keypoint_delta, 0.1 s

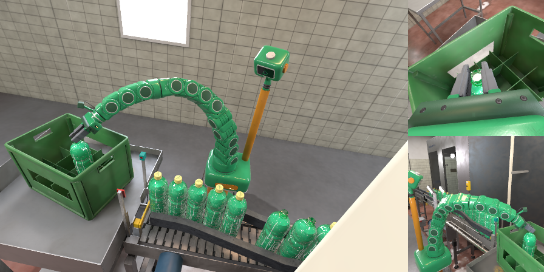R -515 636 755, -66 56 -50, -60 0 80, 24. Camera 975, 6 60 80, 99 -10 0

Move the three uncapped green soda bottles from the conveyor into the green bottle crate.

R501508501486500519515501482
